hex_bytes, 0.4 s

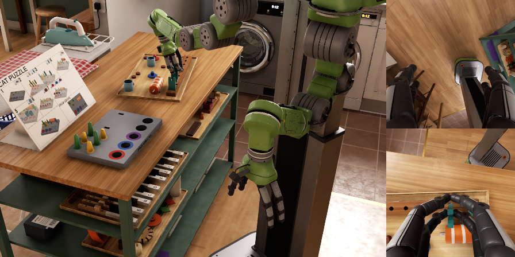R -67 912 1992, 34 94 -6, -18 1 -98, 0, tips 18 -6 146, 18 7 146, -18 11 148, -18 -11 148. L 164 789 908, 0 100 0, -59 0 81, 126, tips 18 74 147, 18 -74 147, -18 -74 147, -18 74 147. Base. Camera 1016, 0 53 85, 100 -1 0

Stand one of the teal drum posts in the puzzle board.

82A8097438228037A2FFF800800800800800800800800800800800800800800800800800800000800800800800800800800800800800800800800800800
